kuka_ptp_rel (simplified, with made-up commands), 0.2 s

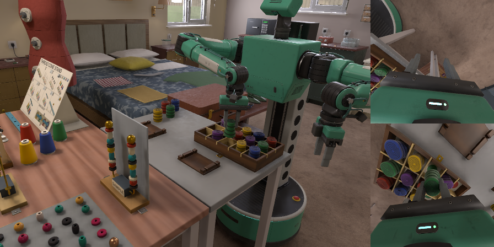R joints 100 1 -101 90 100 -80 38, 511 124 135, 0 0 -100, 75 -66 0, 34. L joints 92 82 -90 109 91 -92 -19, 486 496 150, 0 0 -100, 72 69 0, 63. Torso joints 545. Base. Camera 1320 802 591, -58 -70 -41, -78 63 4

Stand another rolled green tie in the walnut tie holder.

R: PTP_REL {A1 -1.15, A2 -0.14, A3 -0.77, A4 0.07, A5 -1.15, A6 0.86, A7 0.30}
R: GRIP(34.3)
